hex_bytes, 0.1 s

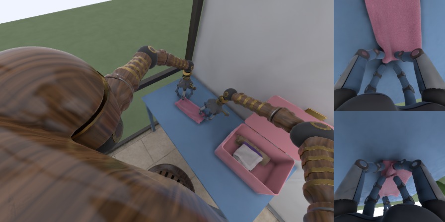R 312 865 510, -34 94 5, -94 -33 -12, 43, tips 0 -31 178, 33 0 179, 0 31 179, -30 0 178. L 151 865 695, -4 97 -25, -19 -26 -95, 43, tips 0 32 179, 32 0 179, 0 -30 179, -31 0 179. Base. Head 35 58. Camera 1685, 0 85 53, 100 0 0

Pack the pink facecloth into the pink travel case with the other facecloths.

7FD7FD7FC84581381CC418008008007E77F98068008008008008008007FE7F97F98377F47F2C55800800800800800800800800800800800800800800800800800
